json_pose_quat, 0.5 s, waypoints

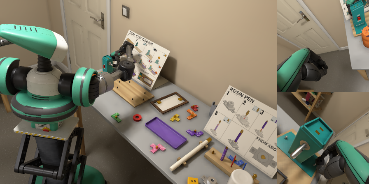R 677 -207 59, 1 2 -100, 47 88 2, 10, tips 16 30 124, 16 65 125, 6 45 63, -10 43 56, -22 42 51. L 461 152 184, 1 0 -100, -98 21 -1, 0, tips 14 -45 124, 21 -54 126, 4 -53 125, -13 -51 122, -27 -53 109. Base. Camera -924 -569 1068, 79 8 -61, 15 -99 6
{"right": {"position": [0.677, -0.207, 0.059], "rotation": [0.003, 0.244, 0.970, 0.012], "gripper": 0.010, "thumb": [0.016, 0.030, 0.124], "index": [0.016, 0.065, 0.125], "middle": [0.006, 0.045, 0.063], "ring": [-0.010, 0.043, 0.056], "little": [-0.022, 0.042, 0.051]}, "left": {"position": [0.461, 0.152, 0.184], "rotation": [0.006, -0.628, 0.778, -0.003], "gripper": 0.000, "thumb": [0.014, -0.045, 0.124], "index": [0.021, -0.054, 0.126], "middle": [0.004, -0.053, 0.125], "ring": [-0.013, -0.051, 0.122], "little": [-0.027, -0.053, 0.109]}, "base": [0.000, 0.000, 0.000]}

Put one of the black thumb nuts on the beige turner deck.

{"right": {"position": [0.673, -0.211, 0.051], "rotation": [0.006, 0.244, 0.970, 0.008], "gripper": 0.000, "thumb": [0.018, 0.048, 0.118], "index": [0.019, 0.047, 0.119], "ring": [-0.010, 0.044, 0.056], "little": [-0.021, 0.042, 0.051]}, "left": {"thumb": [0.015, -0.047, 0.123], "index": [0.021, -0.052, 0.125], "middle": [0.004, -0.052, 0.124]}}
